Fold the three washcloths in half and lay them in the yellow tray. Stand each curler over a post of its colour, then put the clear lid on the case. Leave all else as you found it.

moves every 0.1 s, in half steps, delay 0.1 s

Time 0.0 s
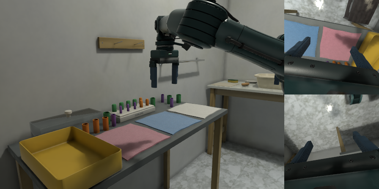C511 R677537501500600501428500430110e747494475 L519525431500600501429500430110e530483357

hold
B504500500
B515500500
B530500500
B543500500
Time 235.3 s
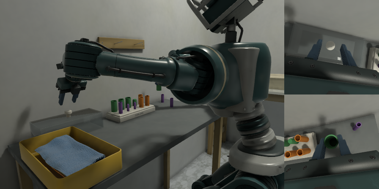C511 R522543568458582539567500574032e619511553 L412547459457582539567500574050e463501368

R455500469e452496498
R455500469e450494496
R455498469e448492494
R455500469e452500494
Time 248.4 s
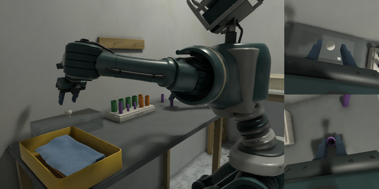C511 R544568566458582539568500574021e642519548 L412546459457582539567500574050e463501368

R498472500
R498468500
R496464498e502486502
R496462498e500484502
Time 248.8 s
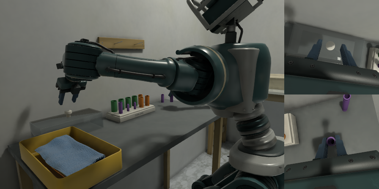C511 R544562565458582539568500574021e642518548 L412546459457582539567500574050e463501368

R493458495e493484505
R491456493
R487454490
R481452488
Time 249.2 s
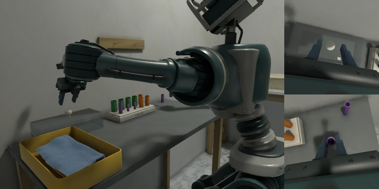C511 R542552564458582539567500574021e639514549 L412546459457582539567500574050e463501368

R476456483
R472462479
R472476479
R470490478500500502500
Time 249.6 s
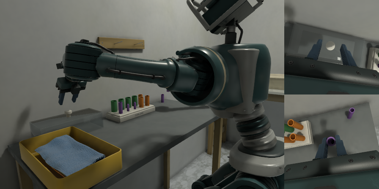C511 R536544559458582539567499574021e632512551 L412546459457582539567500574050e463501368

R469498476
R469500474
R467500474
R465500472
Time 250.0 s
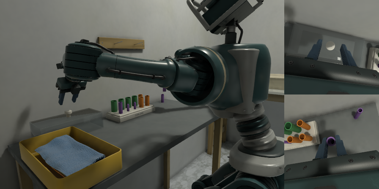C511 R529543554458582539567500574021e624511552 L412546459457582539567500574050e463501368

R463500471
R463500471
R461500469
R462500467e450492498
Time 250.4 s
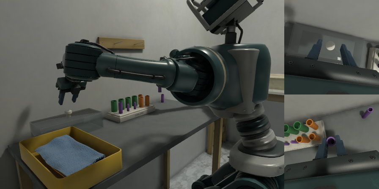C511 R522543548458582538567500574021e616511553 L412546459457582539567500574050e463501368

R460500467e448488496
R459498469
R460500467
R458500467
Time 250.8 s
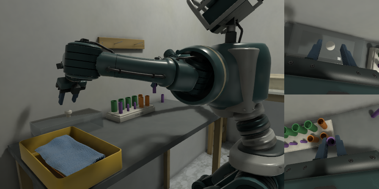C511 R513543541458582538567500574021e605509552 L412546459457582539567500574050e463501368

R458500467
R458500465
R460500465
R458500467
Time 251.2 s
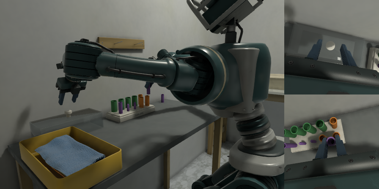C511 R503543533458582538567500574021e590509549 L412546459457582539567500574050e463501368

R458498467
R458498467502500502500
R460500467
R460500467
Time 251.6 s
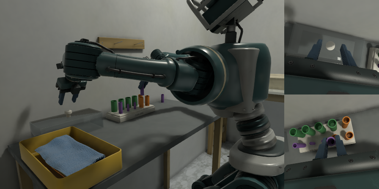C511 R494543527457582539568500574021e582508546 L412546459457582539567500574050e463501368

R461500469
R461498469
R463498470
R465500472e465490474
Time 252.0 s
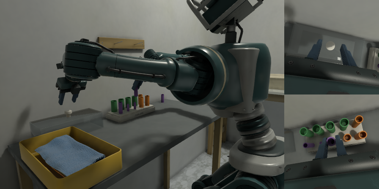C511 R485543519457582539568500574021e570508539 L412546459457582539567500574050e463501368

R469500474
R471500476
R474506479
R478514481
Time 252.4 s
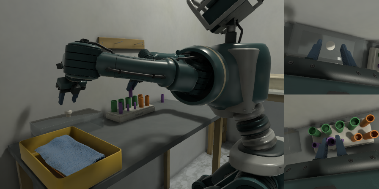C511 R478544514458582539568500574021e563507534 L412546459457582539567500574050e463501368

R483518488
R489520493
R495520495
R498518498
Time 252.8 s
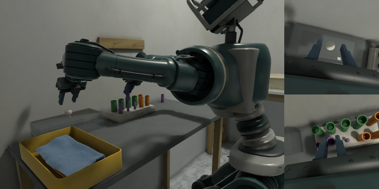C511 R475548512457582538568500574021e561509532 L412546459457582539567500574050e463501368

R498514498
R498510500
R500506500
hold
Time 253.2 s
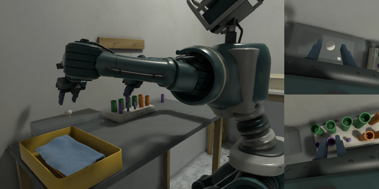C511 R475550511457582538567501574021e561510532 L412546459457582539567500574050e463501368

hold
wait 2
R502504502
R502508502500500498500
R500510500
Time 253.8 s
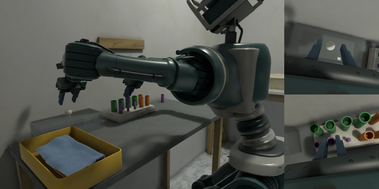C511 R475551512457582538567500574021e561510532 L412546459457582539567500574050e463501368

R500510498
R500512500
R500512500
R500512500
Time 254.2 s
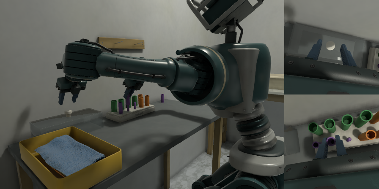C511 R475553511458582538567500574021e561511532 L412546459457582539567500574050e463501368

R500510500
R500510500
R500510500
R500510500
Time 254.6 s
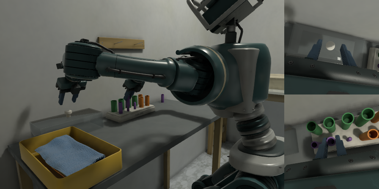C511 R475556511458582539567500574021e561513532 L412546459457582539567500574050e463501368

R500512500
R500512500
R500512500
R500510500
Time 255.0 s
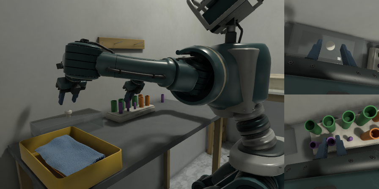C511 R475559511458582538568500574021e561514532 L412546459457582539567500574050e463501368

R500510500
R500510500
R500512500
R500512500
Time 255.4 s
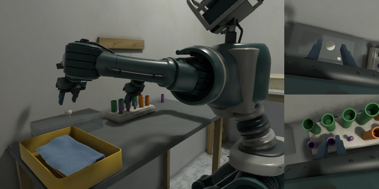C511 R475561511458582539568500574021e561516532 L412546459457582539567500574050e463501368

R500510500
R500510500
R500512500
R500512500
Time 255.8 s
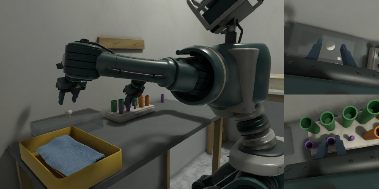C511 R475563512458582539568500574021e561517532 L412546459457582539567500574050e463501368

R500500500
hold
R500500500500500500500
hold
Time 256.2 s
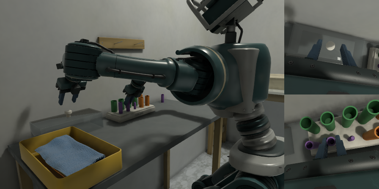C511 R475563512458582539568500574021e561517532 L412546459457582539567500574050e463501368

hold
hold
R500500500500500500510
R500500500500500500509
hold
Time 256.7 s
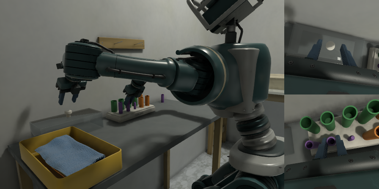C511 R475563511458582539568500574027e561517532 L412546459457582539567500574050e463501368

hold
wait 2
R500496500
R500490500
R502484498
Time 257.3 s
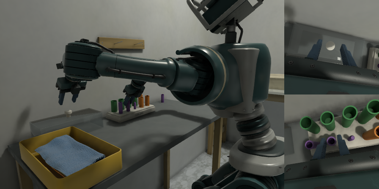C511 R475562511458582539568500574030e561516532 L412546459457582539567500574050e463501368

R502482498
R502478500
R502474500
R504470504
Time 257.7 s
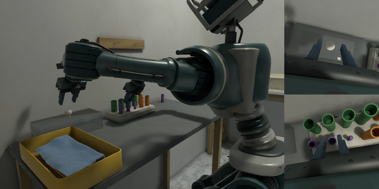C511 R476558511458582539568500574030e561514532 L412546459457582539567500574050e463501368

R509468509
R516476516
R520486520
R523494527
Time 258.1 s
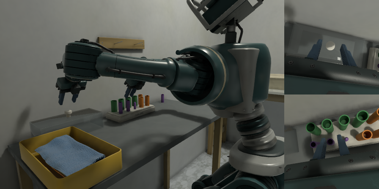C511 R478552513458582539567500574030e563511534 L412546459457582539567500574050e463501368

R527498531
R530500536
R532500538
R533498542
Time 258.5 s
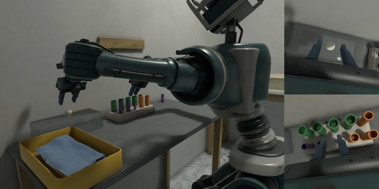C511 R485551521457582539567500574030e572511541 L412546459457582539567500574050e463501368

R535498544
R535500546
R533500546500500500504
R533500546
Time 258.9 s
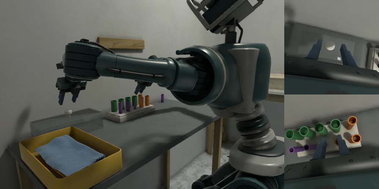C511 R492551531457582539567500574030e582512546 L412546459457582539567500574050e463501367

R533500546
R531500544
R529500544
R527502543
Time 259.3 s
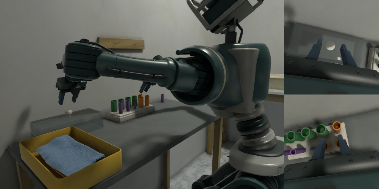C511 R499551541457582539567500574034e592513550 L412546459457582539567500574050e463501368

R527504543
R525504543
R525504545e537498508
R523506547e533498508
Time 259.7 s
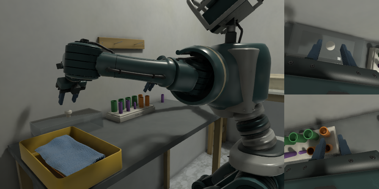C511 R505551549457582539567500574034e599513552 L412546459457582539567500574050e463501368

R523508547e532502506
R523510545498500498500e530506505
R523508547e530506504
R523508547e530502504
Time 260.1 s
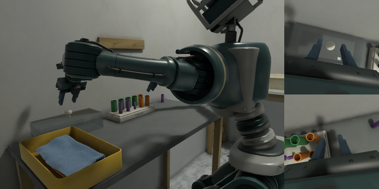C511 R510553559458582538567500574034e606514553 L412547459457582539567500574050e463500368

R523510547
R523510545
R523510545
R523510545
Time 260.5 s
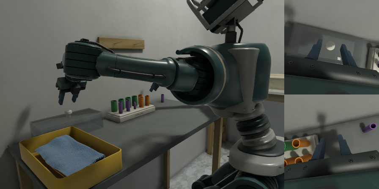C511 R515555571458582538567500574034e614515553 L412546459457582539567500574050e463501368

R523510545
R523512545
R523512545
R523512543
